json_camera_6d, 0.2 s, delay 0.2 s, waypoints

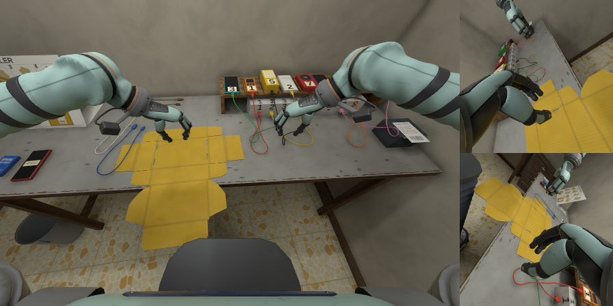R 167 -61 437, 0 59 81, -99 -14 10, 28, tips 13 19 105, 20 60 106, 6 60 105. L -147 -45 426, 0 59 80, -93 30 -22, 28, tips 13 -19 105, 20 -59 105, 5 -60 106. Base. Head 0 48. Camera 536, 0 -59 -81
{"right": {"position": [0.167, -0.061, 0.437], "rotation": [-0.166, 0.797, -0.580, -0.986, -0.135, 0.096], "gripper": 0.028, "thumb": [0.013, 0.019, 0.105], "index": [0.020, 0.060, 0.106], "middle": [0.006, 0.060, 0.105]}, "left": {"position": [-0.147, -0.045, 0.426], "rotation": [0.372, 0.747, -0.551, -0.928, 0.296, -0.225], "gripper": 0.028, "thumb": [0.013, -0.019, 0.105], "index": [0.020, -0.059, 0.105], "middle": [0.005, -0.060, 0.106]}, "base": [0.000, 0.000, 0.000], "head": [-0.001, 0.839]}

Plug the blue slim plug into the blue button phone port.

{"right": {"position": [0.172, -0.062, 0.440], "rotation": [-0.164, 0.796, -0.583, -0.986, -0.139, 0.089], "gripper": 0.028, "thumb": [0.013, 0.019, 0.105], "index": [0.021, 0.061, 0.105], "middle": [0.006, 0.060, 0.105]}, "left": {"position": [-0.143, -0.047, 0.428], "rotation": [0.372, 0.747, -0.551, -0.928, 0.294, -0.227], "gripper": 0.028, "thumb": [0.013, -0.019, 0.105], "index": [0.020, -0.060, 0.106], "middle": [0.005, -0.060, 0.105]}, "base": [0.000, 0.006, -0.001], "head": [-0.001, 0.838]}
